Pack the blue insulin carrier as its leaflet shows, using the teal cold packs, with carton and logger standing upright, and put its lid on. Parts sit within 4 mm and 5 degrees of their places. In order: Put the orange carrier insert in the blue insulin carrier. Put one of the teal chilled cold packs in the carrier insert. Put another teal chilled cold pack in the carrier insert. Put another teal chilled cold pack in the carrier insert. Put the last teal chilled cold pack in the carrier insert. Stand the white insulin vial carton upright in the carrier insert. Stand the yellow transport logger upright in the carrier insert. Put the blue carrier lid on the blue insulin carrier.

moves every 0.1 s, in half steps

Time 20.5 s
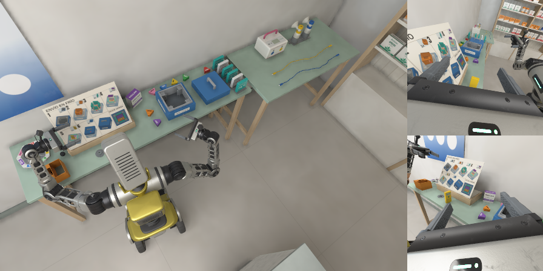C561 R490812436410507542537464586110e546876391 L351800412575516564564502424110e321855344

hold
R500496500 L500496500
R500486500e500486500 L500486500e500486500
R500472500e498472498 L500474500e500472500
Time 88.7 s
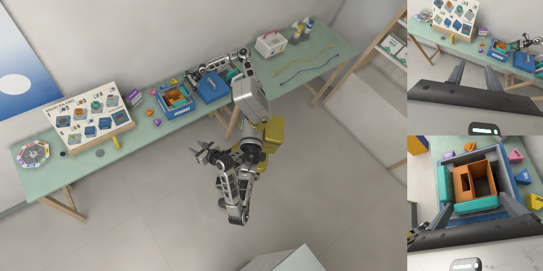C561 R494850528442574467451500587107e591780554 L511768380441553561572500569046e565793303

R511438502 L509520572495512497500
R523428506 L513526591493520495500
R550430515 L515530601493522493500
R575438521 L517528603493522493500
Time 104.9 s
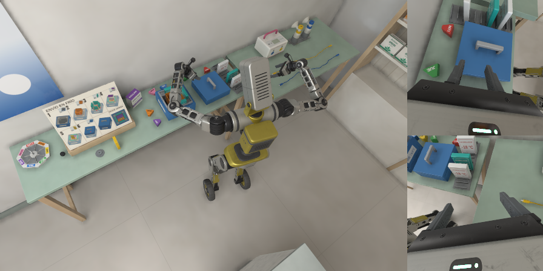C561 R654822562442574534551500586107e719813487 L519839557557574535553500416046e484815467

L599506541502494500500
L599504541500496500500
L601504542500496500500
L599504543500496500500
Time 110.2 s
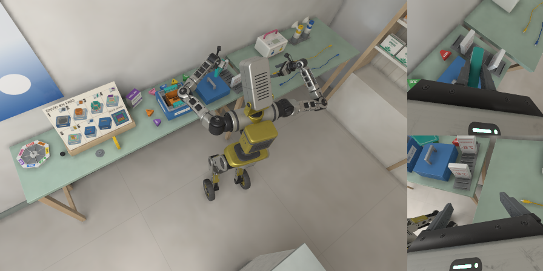C561 R654822562442574534551500586107e719813487 L556820570533574559587501450024e498803486

L404502445498468500500
L404502445498466500500
L402502445500466500500
L402500445500468498500
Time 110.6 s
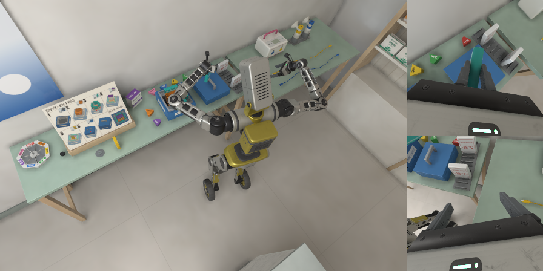C561 R654822562442574534551500586107e719813487 L535820557518574565596500473024e484804471

L402500443500468498500
L402502443500466500500
L402500443498466500500
L402500443498466500500
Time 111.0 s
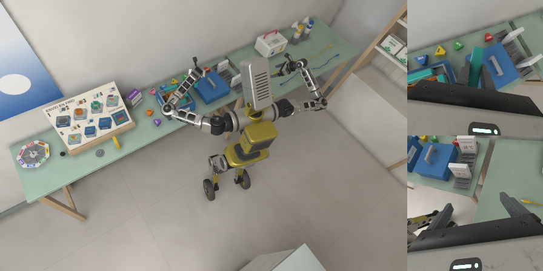C561 R654822562442574534551500586107e719813487 L514820545501574567600500498024e475803454

L402500443500466500500
L402500443500468500500
L404500443500468500500
L404498441500466500500
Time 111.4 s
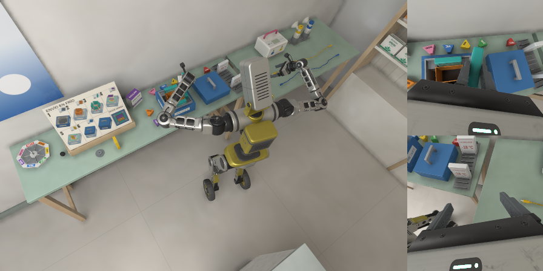C561 R654822562442574534551500586107e719813487 L492820532485574565597499523024e471802437

L404500441498466500500
L404500441498468500500
L406502442500472502500
L415508447500478502500
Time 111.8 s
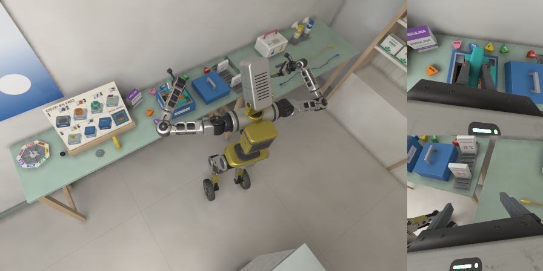C561 R654822562442574534551500586107e719813487 L472821519470574560589500545024e470799421

L431514456500486500500
L454516470
L477516486500498500500
L493512495
